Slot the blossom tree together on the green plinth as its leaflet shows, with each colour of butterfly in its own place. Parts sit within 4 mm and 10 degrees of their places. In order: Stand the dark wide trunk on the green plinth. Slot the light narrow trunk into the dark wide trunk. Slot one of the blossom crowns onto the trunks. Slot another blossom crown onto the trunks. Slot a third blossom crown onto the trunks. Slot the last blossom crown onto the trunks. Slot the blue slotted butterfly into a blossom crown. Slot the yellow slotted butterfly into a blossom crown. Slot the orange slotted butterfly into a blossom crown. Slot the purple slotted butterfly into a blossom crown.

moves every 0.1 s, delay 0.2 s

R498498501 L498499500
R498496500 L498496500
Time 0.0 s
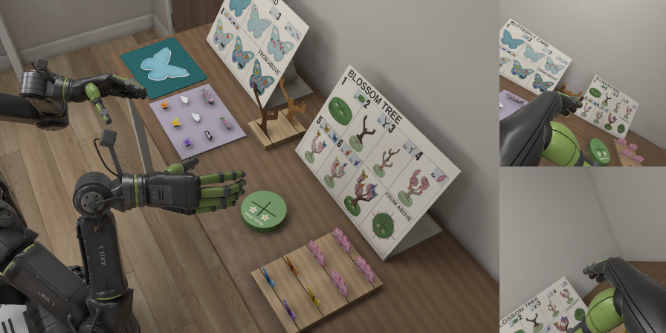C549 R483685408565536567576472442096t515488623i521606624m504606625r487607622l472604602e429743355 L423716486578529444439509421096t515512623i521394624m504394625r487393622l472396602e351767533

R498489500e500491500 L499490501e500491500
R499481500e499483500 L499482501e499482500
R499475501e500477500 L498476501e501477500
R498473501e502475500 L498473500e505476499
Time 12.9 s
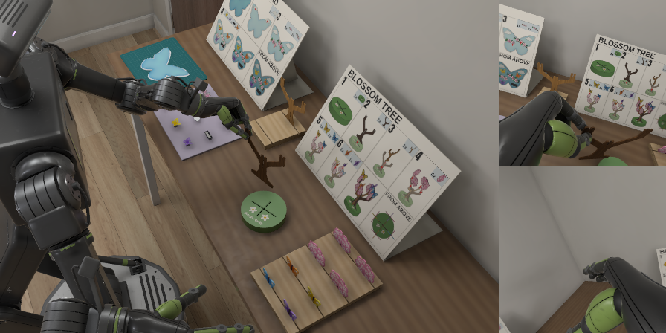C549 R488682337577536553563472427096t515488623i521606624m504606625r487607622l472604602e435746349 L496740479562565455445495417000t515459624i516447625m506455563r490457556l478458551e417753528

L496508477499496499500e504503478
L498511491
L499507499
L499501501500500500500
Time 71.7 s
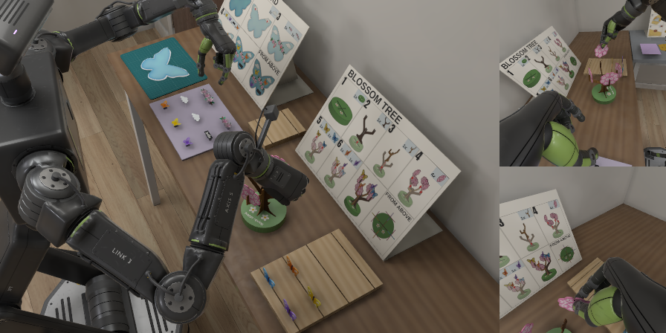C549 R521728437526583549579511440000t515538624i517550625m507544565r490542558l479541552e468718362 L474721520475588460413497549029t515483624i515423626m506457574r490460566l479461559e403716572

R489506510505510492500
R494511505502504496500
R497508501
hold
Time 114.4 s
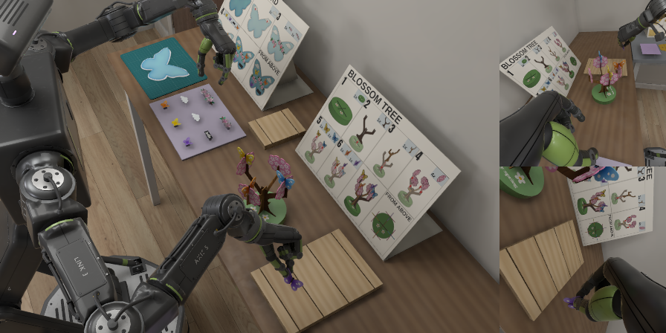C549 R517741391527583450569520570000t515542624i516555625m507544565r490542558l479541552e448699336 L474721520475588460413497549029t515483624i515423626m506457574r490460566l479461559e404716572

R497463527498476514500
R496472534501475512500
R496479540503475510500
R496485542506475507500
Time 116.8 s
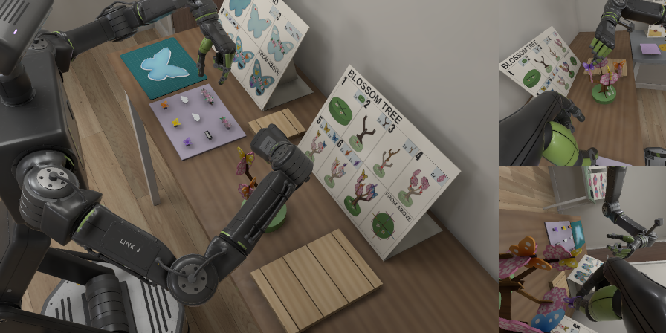C549 R514734461533578554425487565000t515542624i516555625m507544565r490542558l479541552e471716367 L474721520475588460413497549029t515483624i515423626m506457574r490460566l479461559e403716572

R499507500
R499507500
R499506500
R499504500
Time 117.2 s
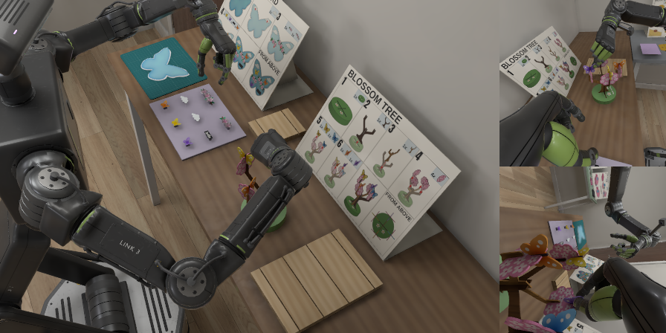C549 R514738460533578554425487565000t515542624i516555625m507544565r490542558l479541552e471718367 L474721520475588460413497549029t515483624i515423626m506457574r490460566l479461559e403716572

hold
hold
hold
hold
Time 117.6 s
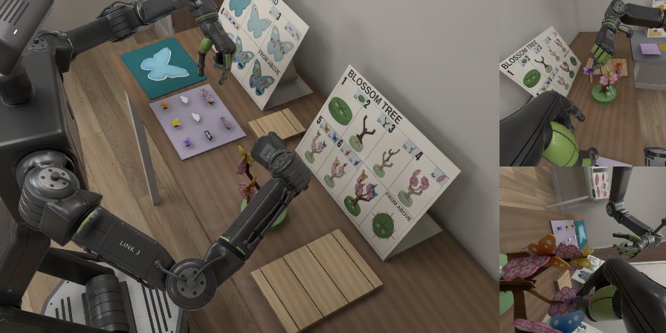C549 R514739460533578554425487565000t515542624i516555625m507544565r490542558l479541552e470718367 L474721520475588460413497549029t515483624i515423626m506457574r490460566l479461559e403716572

hold
hold
hold
hold
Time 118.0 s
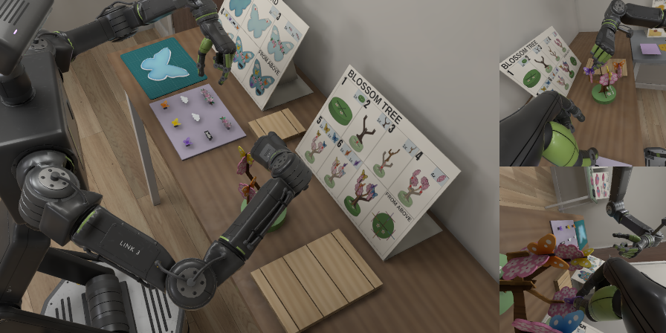C549 R514739460533578554425487565000t515542624i516555625m507544565r490542558l479541552e470718367 L474721520475588460413497549029t515483624i515423626m506457574r490460566l479461559e403716572

Rt500504499i500496499
Rt499500500i500499500
Rt500498500i500502500
Rt500496500i499504500
Rt501488499i499511499m500500502r500500502l500500502
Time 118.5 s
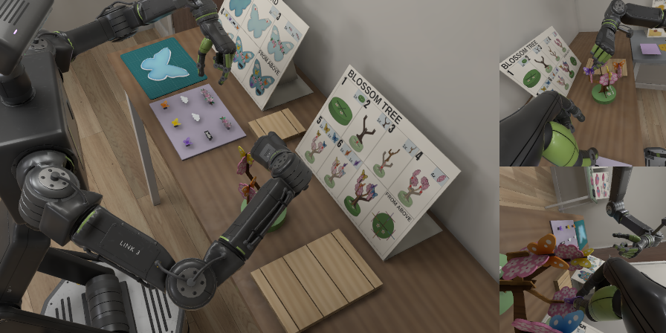C549 R514739460533578554425487565000t514541625i516555626m507544565r490542558l479541552e470718367 L474721520475588460413497549029t515483624i515423626m506457574r490460566l479461559e403716572

Rt500477499i499522499m500501504r500498503l500500503
Rt500479500i499518500m500500504r500499506l500499503
Rt500487500m500501504l500500503
Rm500499505r500500504l500500502
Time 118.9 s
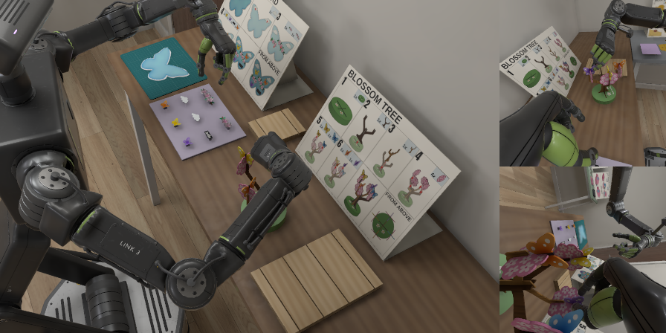C549 R514739460533578553425487565017t515525624i515571625m507545567r490541560l478541555e470718367 L474721520475588460413497549029t515483624i515423626m506457574r490460566l479461559e403716572

Rl500500502
Rm500499503r500500502
hold
Rl501500501
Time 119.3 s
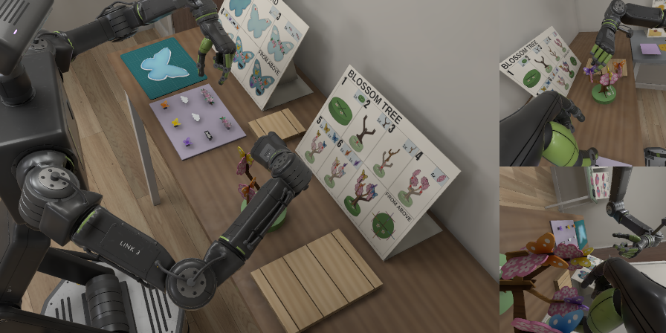C549 R514739460533578553425487565028t515517624i515577626m507544574r490540566l478540558e470718367 L474721520475588460413497549029t515483624i515423626m506457574r490460566l479461559e403716572

hold
R499494500l500499501
R500486502m500500501l500499501
R499475507
R494464511
R486457515e509481509
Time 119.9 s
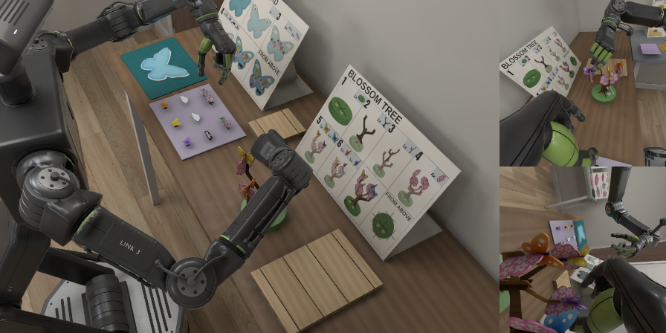C549 R514735461533578554425487565028t515517624i515577626m507544574r490540566l478539559e472716369 L474721520475588460413497549029t515483624i515423626m506457574r490460566l479461559e403716572

R477457520e508480508
R472461523
R471466523501501500500
R475472519
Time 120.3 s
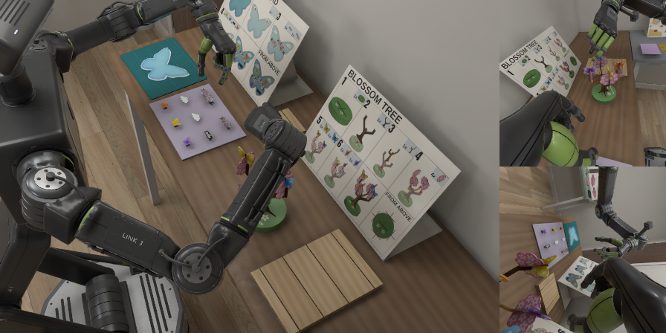C549 R507717469533578553425487565028t515517624i515577626m507544574r490540566l478539559e475708372 L474721520475588460413497549029t515483624i515423626m506457574r490460566l479461559e403716572

R481481510
R487490503
R494496500
hold
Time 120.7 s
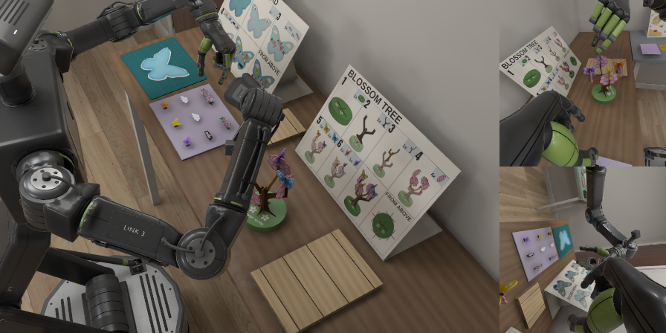C549 R498707476533578554426486566028t515517624i515577626m507544574r490540566l478539559e477705375 L474721520475588460413497549029t515483624i515423626m506457574r490460566l479461559e404716572

hold
hold
hold
hold
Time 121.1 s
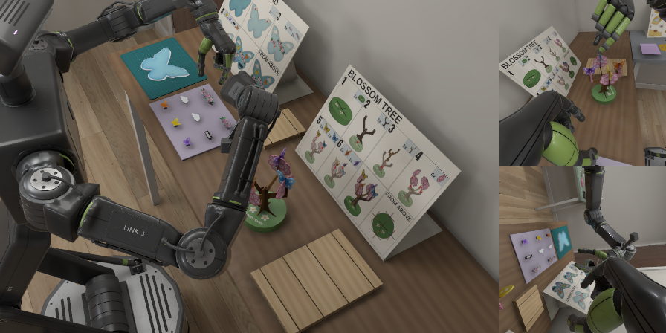C549 R497706476533577554426486566028t515517624i515577626m507544574r490540566l478539559e477705375 L474721520475588460413497549029t515483624i515423626m506457574r490460566l479461559e404716572

hold
hold
hold
hold
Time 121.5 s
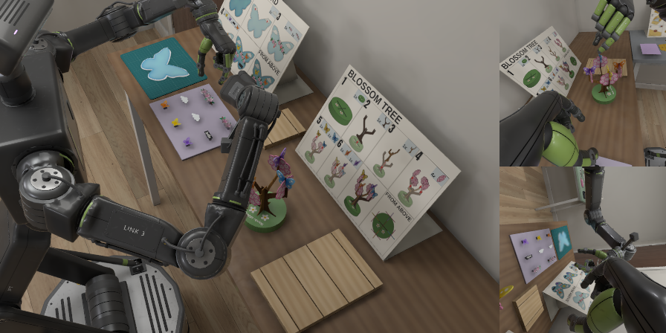C549 R497707476533577554426486566028t515517624i515577626m507544574r490540566l478539559e477705375 L474721520475588460413497549029t515483624i515423626m506457574r490460566l479461559e404716572

hold
hold
hold
hold
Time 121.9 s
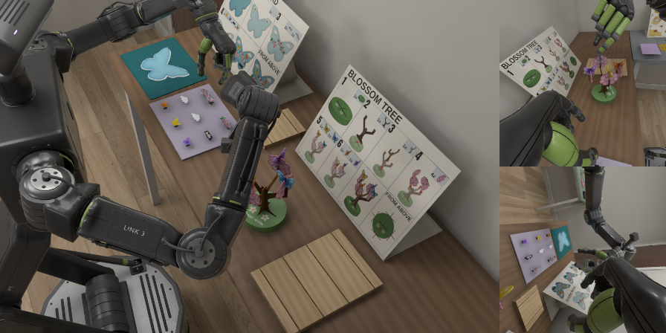C549 R497707476533577554426486566028t515517624i515577626m507544574r490540566l478539559e477705375 L474721520475588460413497549029t515483624i515423626m506457574r490460566l479461559e404716572

done
